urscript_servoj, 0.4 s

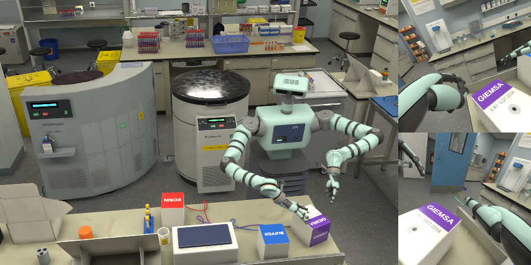R joints 62 47 -45 78 107 -62 28, 598 -118 165, -15 45 -88, 88 47 8, 16, tips 50 84 65, 22 115 87, 4 110 100. L joints 88 56 -80 113 63 -69 131, 538 55 205, 16 -44 -88, -98 -18 -8, 0, tips 28 -66 79, 25 -92 102, 5 -34 54. Torso joints 286. Base. Camera 1903 -751 1427, -86 11 -50, 13 99 -1
servoj([1.0843, 0.8217, -0.7778, 1.3645, 1.8644, -1.0818, 0.4855]) # right
rq_move(204) # right
set_thumb([0.050, 0.084, 0.065]) # right
set_index([0.022, 0.115, 0.087]) # right
set_middle([0.004, 0.110, 0.100]) # right
servoj([1.5340, 0.9694, -1.3963, 1.9775, 1.1050, -1.2121, 2.2833]) # left
rq_move(255) # left
set_thumb([0.028, -0.066, 0.079]) # left
set_index([0.025, -0.092, 0.102]) # left
set_middle([0.005, -0.034, 0.054]) # left
set_torso([0.286])
set_base([0.000, 0.000, 0.0000])

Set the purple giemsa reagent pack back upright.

rq_move(255) # right
set_thumb([0.027, 0.066, 0.079]) # right
set_index([0.024, 0.095, 0.100]) # right
set_middle([0.004, 0.032, 0.058]) # right
set_thumb([0.028, -0.065, 0.080]) # left
set_middle([0.005, -0.033, 0.054]) # left
set_base([0.000, 0.000, 0.0001])
